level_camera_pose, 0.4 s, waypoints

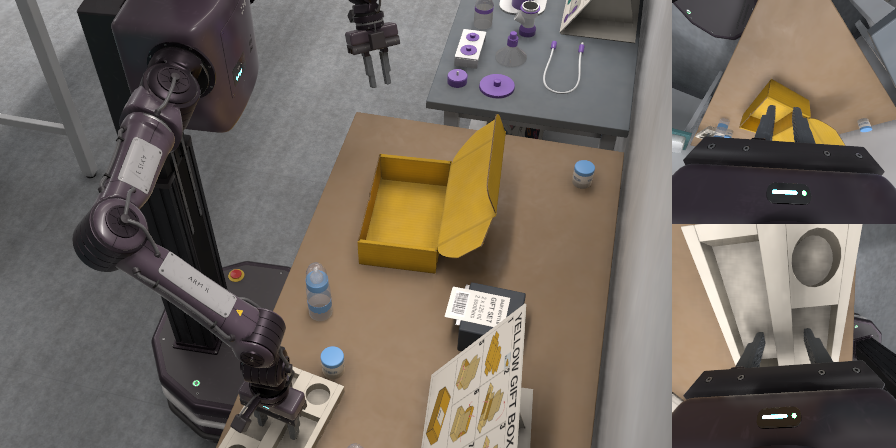R -188 1436 794, 0 100 0, -90 0 44, 56. L 28 1259 1562, 14 88 -46, 94 2 33, 24. Base. Camera 1456, -4 74 67, 100 6 0
R453859448500600500410500544056 L507815641514588454594502533024 B500500500

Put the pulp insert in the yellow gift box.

R453859448500600500410500544016
